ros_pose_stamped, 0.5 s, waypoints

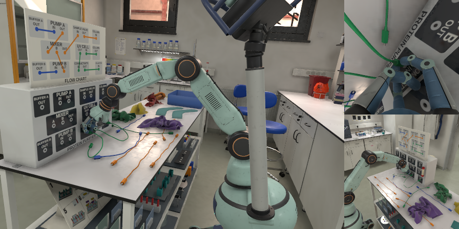R 676 49 68, 55 8 -83, 83 9 56, 20, tips 0 28 102, 11 -2 141, -11 -9 139. Base. Camera 10 928 455, 27 -93 -25, -95 -29 8
pose: {position: {x: 0.6762, y: 0.0494, z: 0.0679}, orientation: {x: 0.638, y: 0.713, z: 0.223, w: 0.186}}
gripper: {position: 0.0196}
thumb: {thumb_x: 0.0000, thumb_y: 0.0284, thumb_z: 0.1023}
index: {index_x: 0.0113, index_y: -0.0018, index_z: 0.1406}
middle: {middle_x: -0.0106, middle_y: -0.0086, middle_z: 0.1389}
base: {forward: 0.0000, left: 0.0000, turn_left: 0.000}

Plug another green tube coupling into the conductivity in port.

pose: {position: {x: 0.6766, y: 0.0484, z: 0.0694}, orientation: {x: 0.638, y: 0.712, z: 0.224, w: 0.188}}
gripper: {position: 0.0165}
thumb: {thumb_x: 0.0000, thumb_y: 0.0283, thumb_z: 0.1016}
index: {index_x: -0.0090, index_y: -0.0037, index_z: 0.1282}
middle: {middle_x: 0.0093, middle_y: -0.0045, middle_z: 0.1280}
